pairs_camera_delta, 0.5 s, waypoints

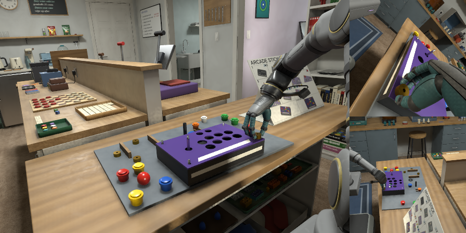R 249 52 675, 6 95 32, -94 17 -30, 20, tips 13 23 104, 20 55 105, 5 56 104. Base. Camera 358, -6 -95 -31

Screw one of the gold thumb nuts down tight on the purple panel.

position x=+0 y=-1 z=+0 rotation rx=+4.1 ry=+62.0 rz=+20.9 grip=-15 thumb thumb_x=+1 thumb_y=+10 thumb_z=-2 index index_x=-1 index_y=-6 index_z=-1 middle middle_x=+0 middle_y=-3 middle_z=+0 | base forward=+0 left=+0 turn_left=+0.0
